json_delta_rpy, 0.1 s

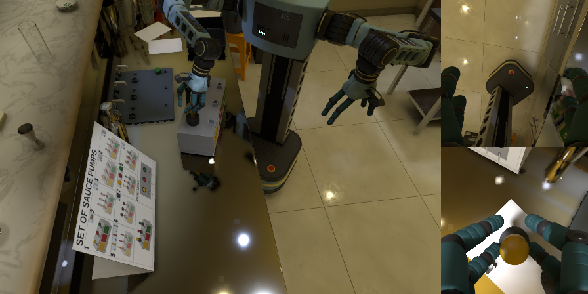R 562 -119 226, 40 -18 -90, -40 -92 0, 21, tips 18 -19 131, 19 19 131, -19 22 132, -19 -22 132. L 422 380 337, 0 0 -100, 73 -69 0, 112, tips 19 66 131, 19 -66 131, -19 -66 131, -19 66 131. Base. Camera 1162 379 1000, -52 -31 -80, -51 86 0

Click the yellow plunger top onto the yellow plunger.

{"right": {"position": {"x": -0.3, "y": -0.1, "z": -3.3}}}
